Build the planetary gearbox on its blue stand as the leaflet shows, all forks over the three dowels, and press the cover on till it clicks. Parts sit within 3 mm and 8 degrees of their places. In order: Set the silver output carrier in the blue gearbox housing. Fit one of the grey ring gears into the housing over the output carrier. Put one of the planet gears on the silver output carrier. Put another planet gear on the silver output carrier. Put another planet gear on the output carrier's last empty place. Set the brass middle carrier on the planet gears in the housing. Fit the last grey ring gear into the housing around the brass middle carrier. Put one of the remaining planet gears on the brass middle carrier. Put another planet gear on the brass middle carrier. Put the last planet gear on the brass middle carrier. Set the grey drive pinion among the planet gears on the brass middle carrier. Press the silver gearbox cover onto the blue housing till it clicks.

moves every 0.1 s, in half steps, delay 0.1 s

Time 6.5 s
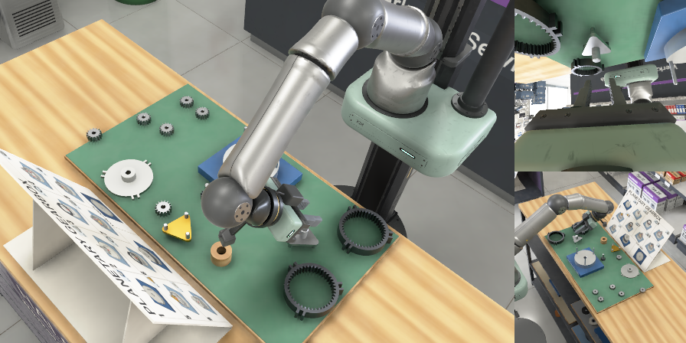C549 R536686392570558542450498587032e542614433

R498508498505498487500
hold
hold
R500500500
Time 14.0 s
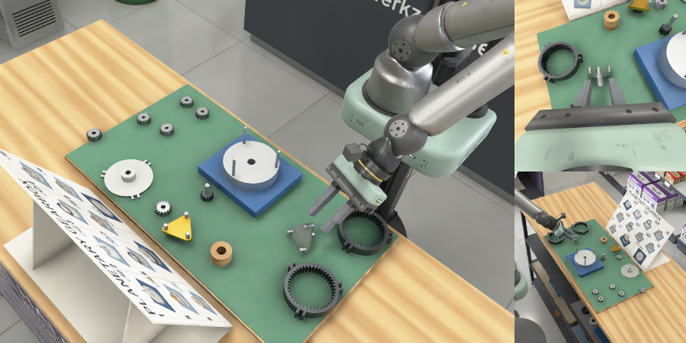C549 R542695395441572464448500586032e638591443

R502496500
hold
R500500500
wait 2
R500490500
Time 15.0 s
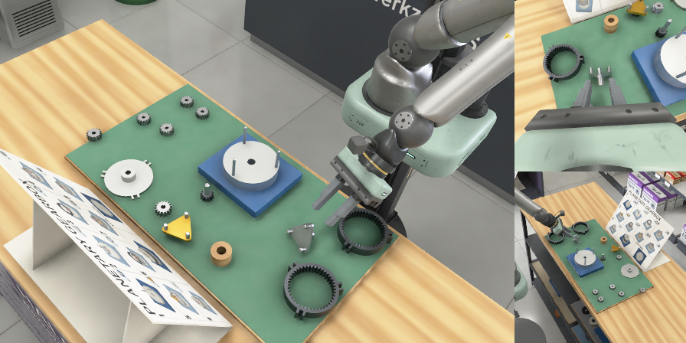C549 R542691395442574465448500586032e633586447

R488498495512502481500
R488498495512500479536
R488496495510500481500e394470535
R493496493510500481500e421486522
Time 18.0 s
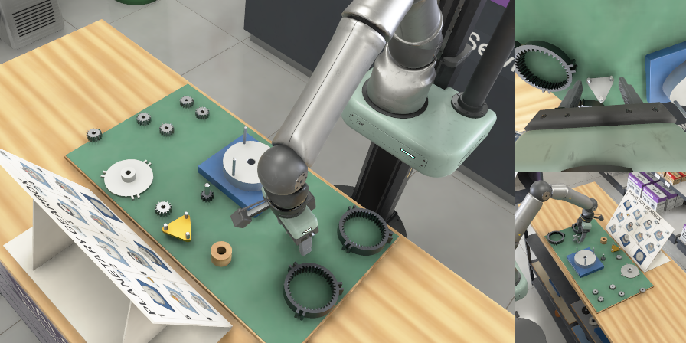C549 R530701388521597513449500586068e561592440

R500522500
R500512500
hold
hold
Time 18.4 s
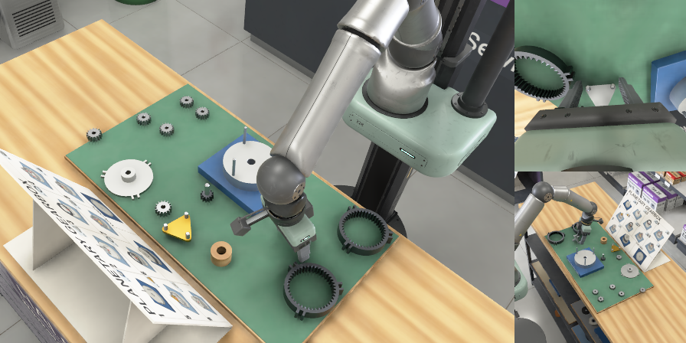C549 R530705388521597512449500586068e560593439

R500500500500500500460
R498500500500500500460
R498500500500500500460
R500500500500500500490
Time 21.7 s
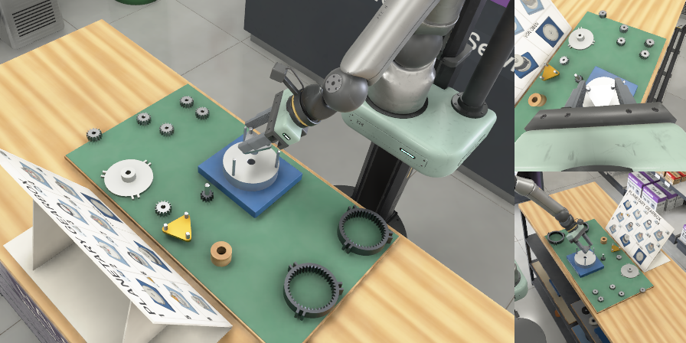C549 R504676431430570515520499598054e593570462

R500508504
R500506502
hold
R500500500
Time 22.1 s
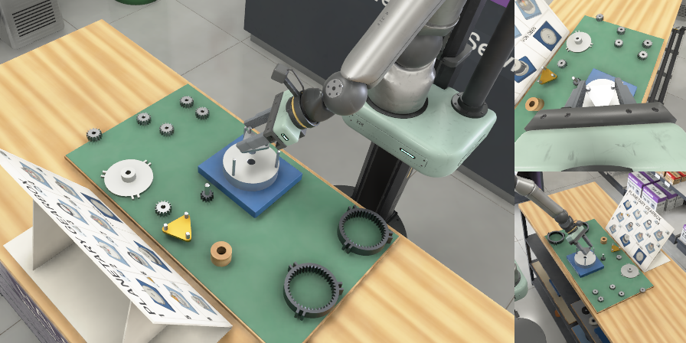C549 R503678432429568516522500598054e594571460

hold
R500500500500500502500
hold
hold
R502512500
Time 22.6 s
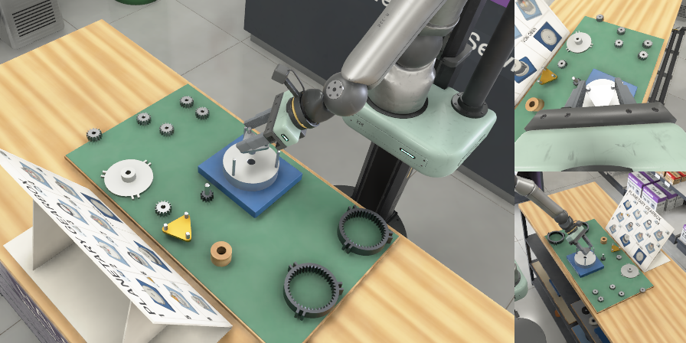C549 R503678432428568516522500598054e594571459

R502526498498500500500
R502532498
R500530500
R500526500500500498500
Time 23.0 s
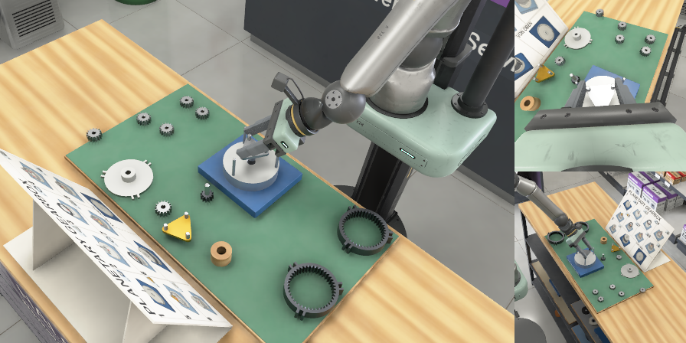C549 R504684431428568515522501598054e595575452

R500524500
R502524500
R502524500
R500516500
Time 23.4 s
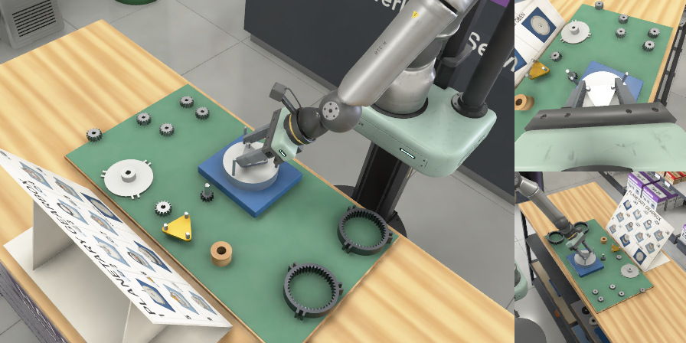C549 R504690431429568516522500598054e595578446

hold
hold
hold
R500500500500500500510
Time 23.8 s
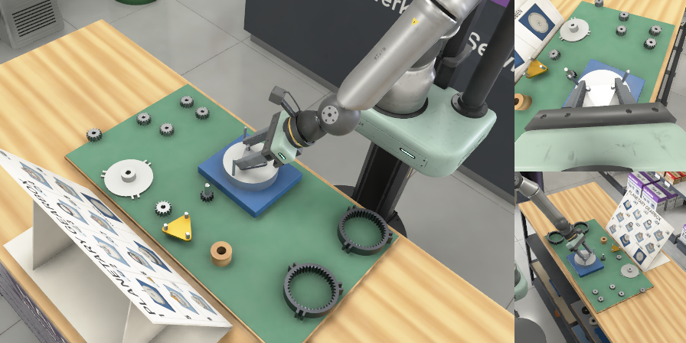C549 R504690431429569516522500598054e595578446

R500500500500500500507
hold
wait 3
R500484500
R502464498
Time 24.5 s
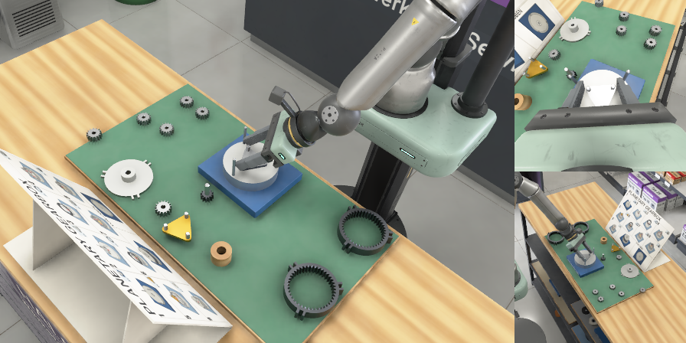C549 R504690431429569516522500598061e595578447

R511436495498500498500
R524418486499500492500
R545420475496500481500
R566438463495502475540
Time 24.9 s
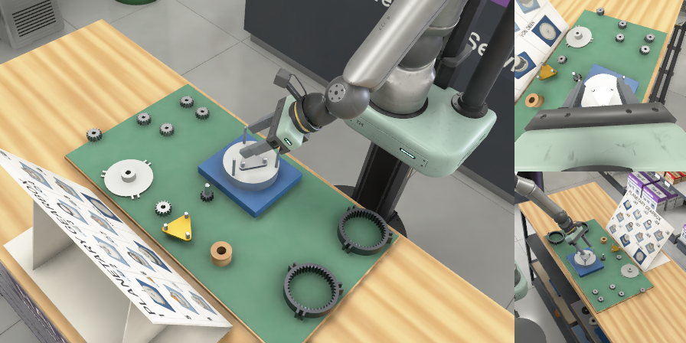C549 R508675429432572515522500598061e594568468

R582460452493500469540
R592478446494500465540
R597492444492500463511
R597504442492500463500
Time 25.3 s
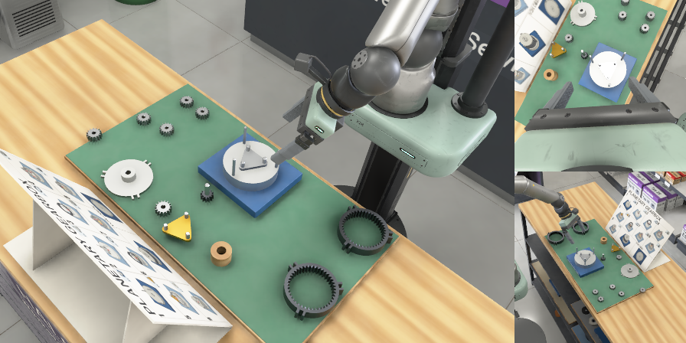C549 R523667420449585512522500598109e594566476

R597514442492500463500
R597524442492500463500
R594536446492500465500
R588552449491500467500
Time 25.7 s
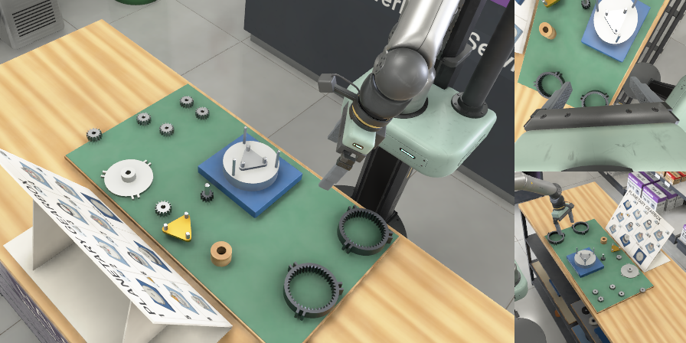C549 R545669408474596506522500598110e595567474

R575570456493500471500
R560584466496500477500
R541586478498500484500
R521578488497500492500
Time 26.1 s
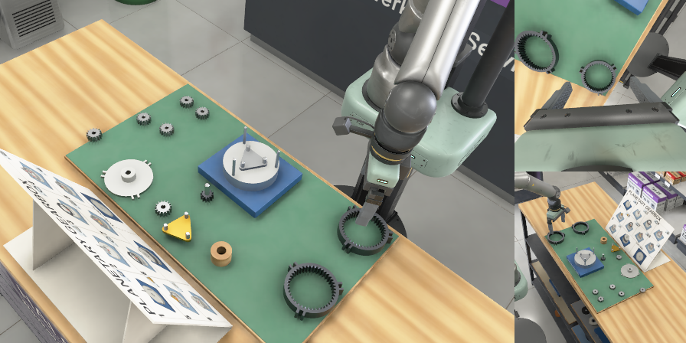C549 R563686398497600501521500598110e595571460

R509556495498500496500
R502536498
R500520500
hold
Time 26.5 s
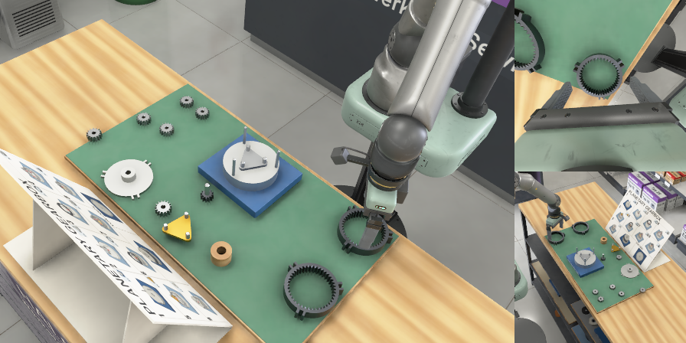C549 R565696397500600500521500598110e594574454

hold
hold
R500508500
R502520498
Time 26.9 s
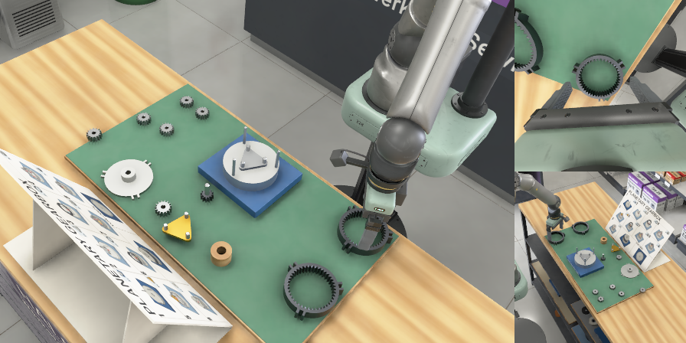C549 R565698397500600500521500598110e594574453

R502530498e505512476
R500534498
R500530500
R500522500
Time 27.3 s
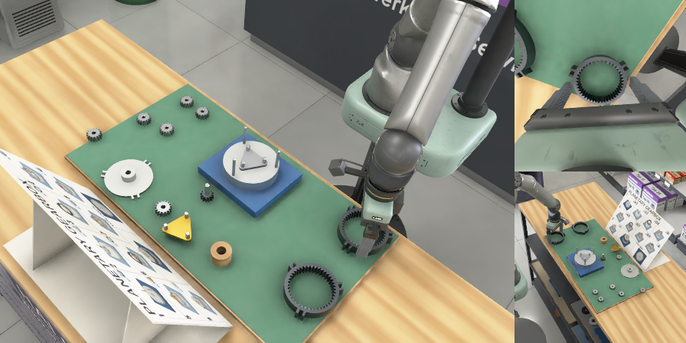C549 R566704396500600500521500598110e594576449

hold
R500504500
R500502500498500500460
R500500500500500500460
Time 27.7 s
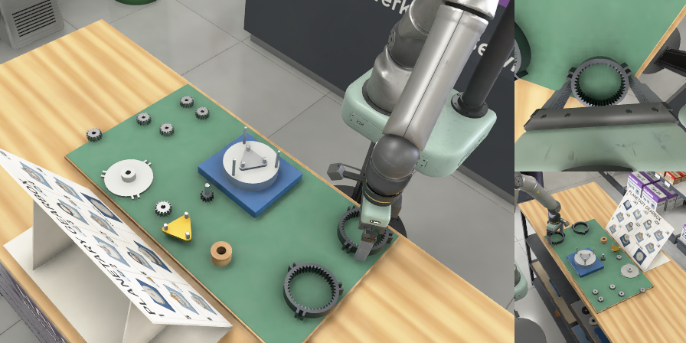C549 R566706396500600500521500598105e593578447

R500498500500500500460
R500498500500500500490
R500498500500500500490
R500498500500500500490
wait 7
R500496500
hold
hold
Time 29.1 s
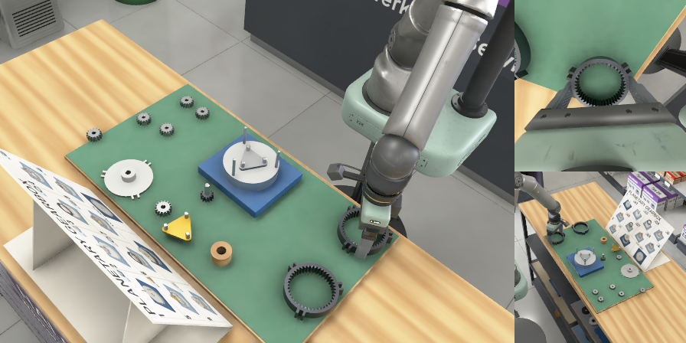C549 R566706396500600500521500598100e593578447

hold
R500482500
R496460502
R485432510
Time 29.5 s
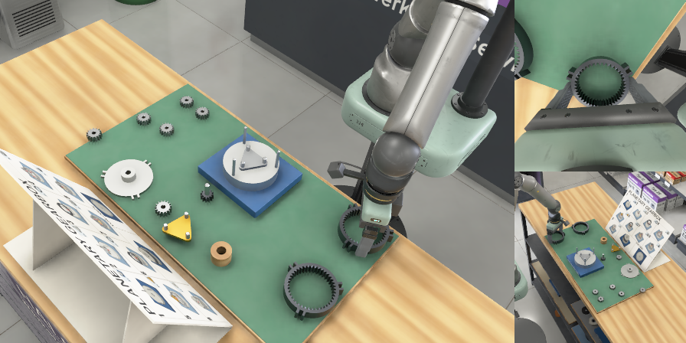C549 R565703396500600500521500598100e594577448

R468414521
R446416532
R431432541500502500500
R420448548
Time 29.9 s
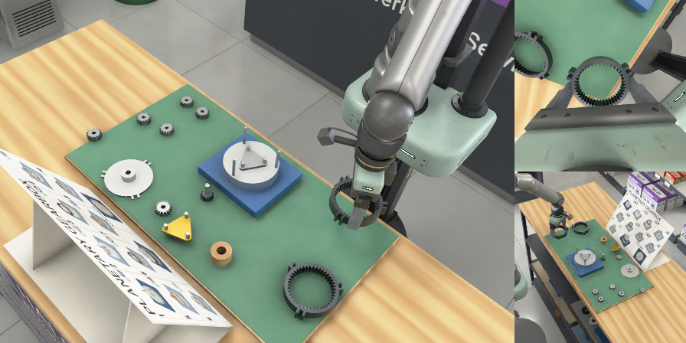C549 R556686402500600500521500598100e593571461

R414460553
R410472555
R408480554
R408486554
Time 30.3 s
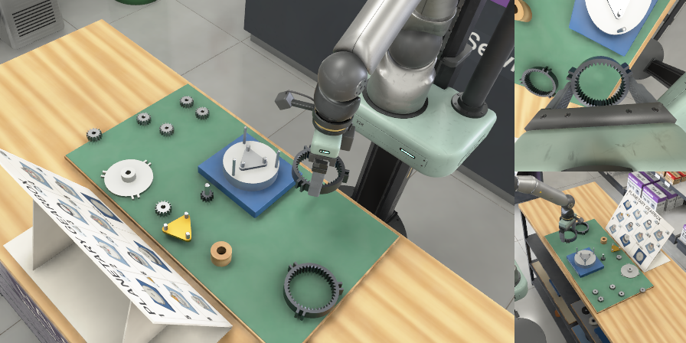C549 R537679413500600500522500598100e588569468

R408490554
R412494553
R420498548500502500500
R438498538
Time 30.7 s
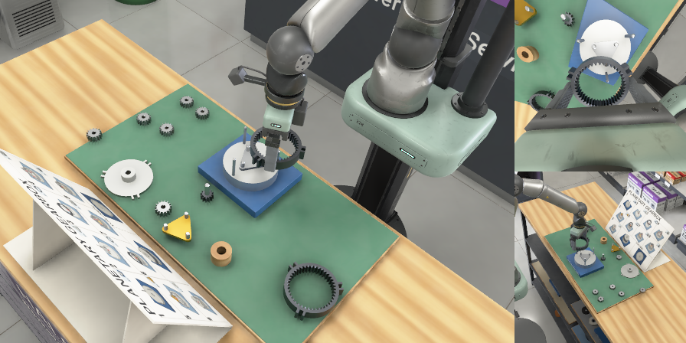C549 R517677425500600500522500598100e582570468

R457498528
R476502516
R491508505
R498506500
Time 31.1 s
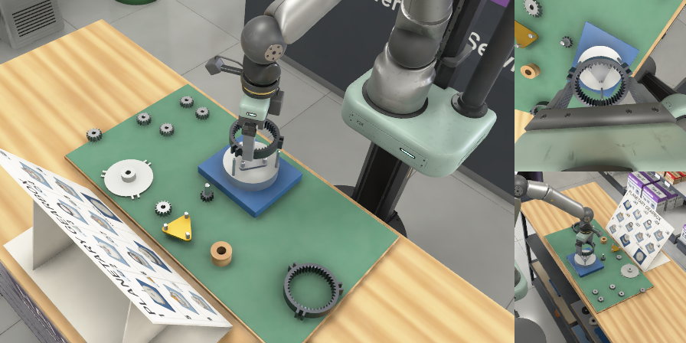C549 R508678430500600500522500597100e577572466

hold
hold
R500502500
R500508500
R500512500
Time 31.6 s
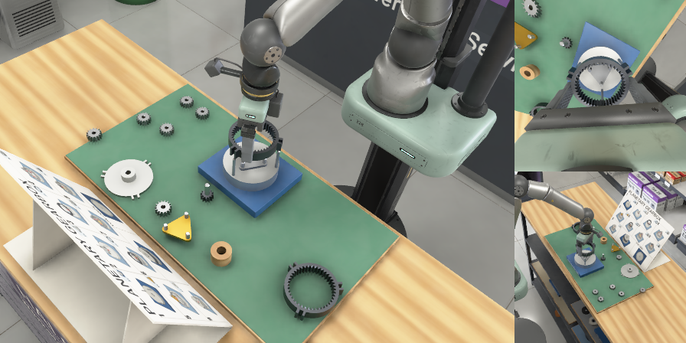C549 R508679430500600500522500597100e576572465

R500514500
R500522500
R502530500
R500536500500500500500
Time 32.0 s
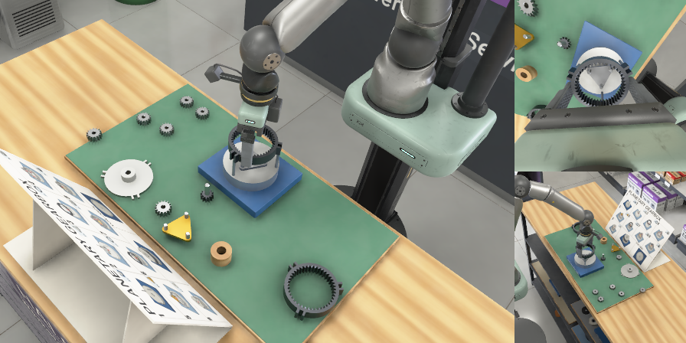C549 R508684430500600500522500597100e574573462

R500536500
R500532502
R500524500
R500512500
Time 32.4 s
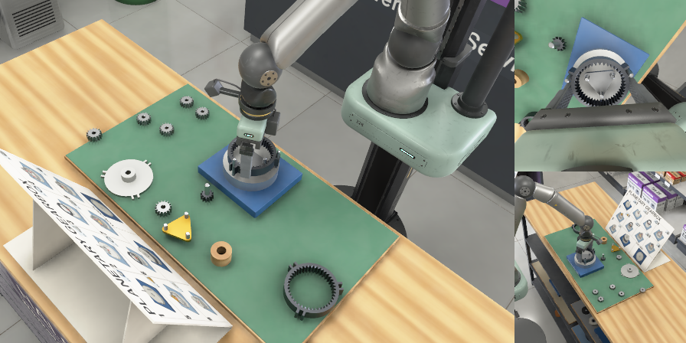C549 R508691430500600500522500598100e572575460

R500502500
hold
hold
hold
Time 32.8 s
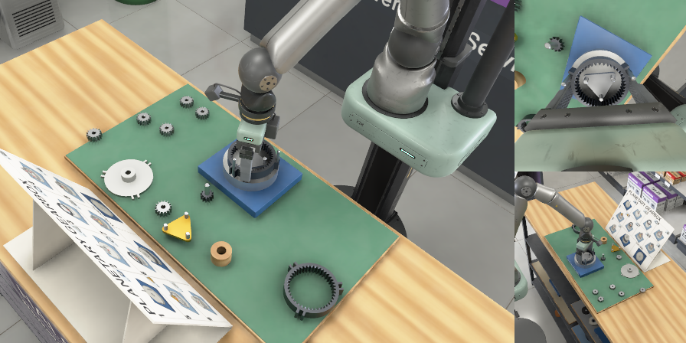C549 R508693430500600500522500597100e571576459

R500500500500500500510
hold
R500498500
hold
hold
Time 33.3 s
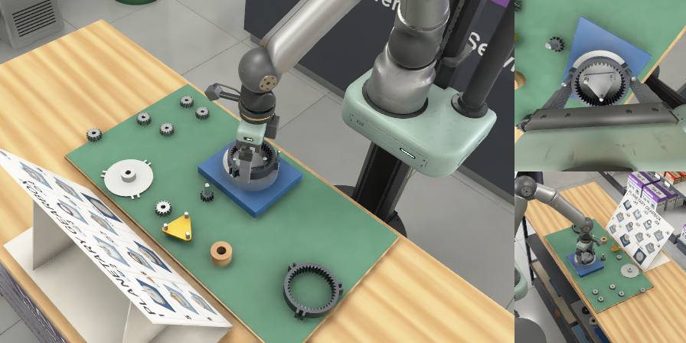C549 R508693430500600500522500597110e571576459

hold
hold
hold
R500502500
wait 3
R500484500
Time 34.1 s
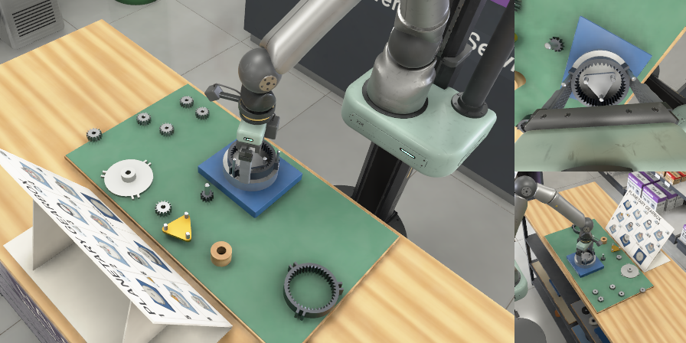C549 R508694430500600500522500597110e571576459

R500462502
R495432510
R488412519500498500460
R473418541500496500460
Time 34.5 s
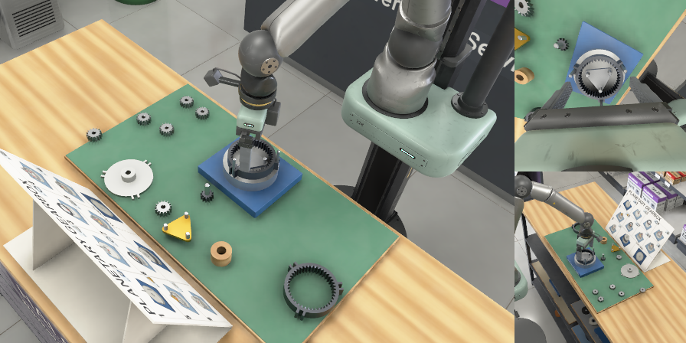C549 R508682432500600499522501598110e574573463

R461436562500496500460
R449464579500496498472
R444488591502496500500
R440500592502496500500e470508501
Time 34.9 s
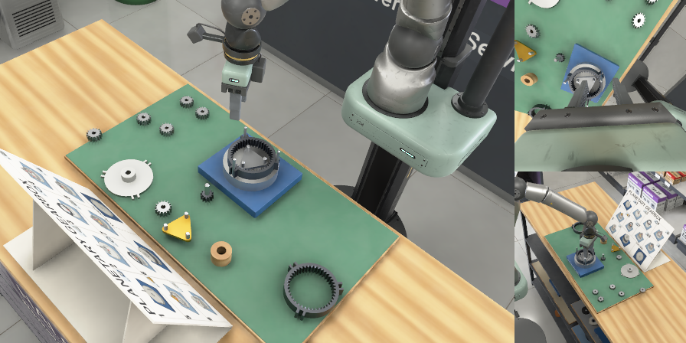C549 R496671449500600500518500598046e574570472

R442504590500496500500
R444518589500494500500
R447536583
R459564564500496500500
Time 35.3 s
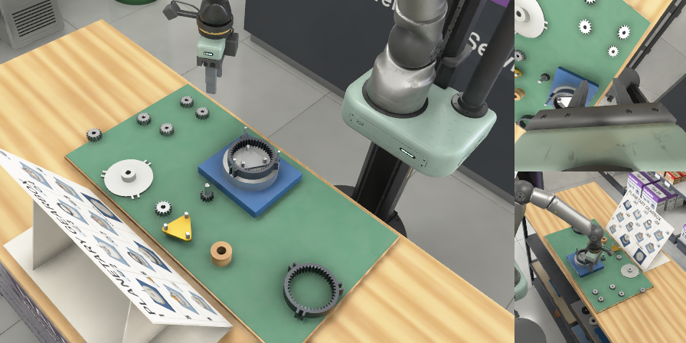C549 R485673467500600500515500599046e567572472

R471584545
R483588526
R493578513502500502500
R498556504
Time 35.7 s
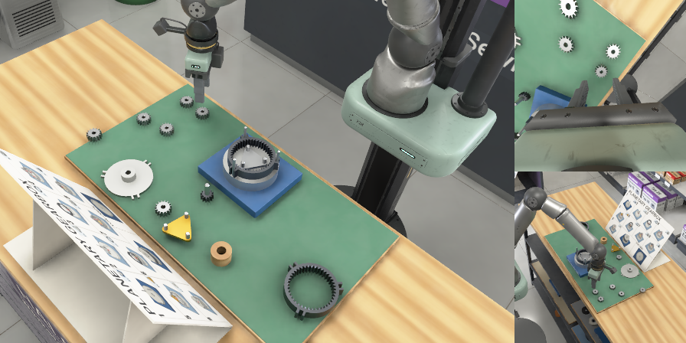C549 R479693475500600500513500599046e552580469

R500534502
R500518500
hold
hold
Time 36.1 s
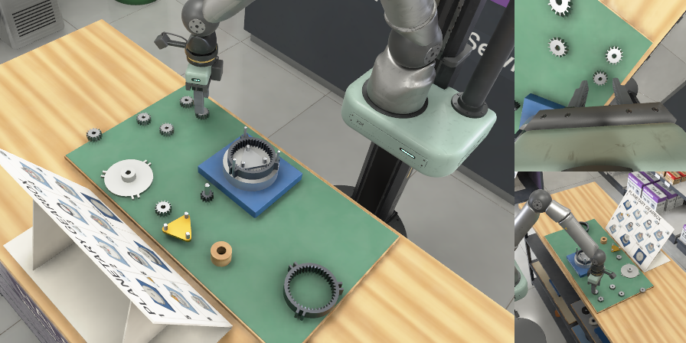C549 R479698476500600500513500599046e549582468

hold
R502512500
R502526500
R500530500
R500526500
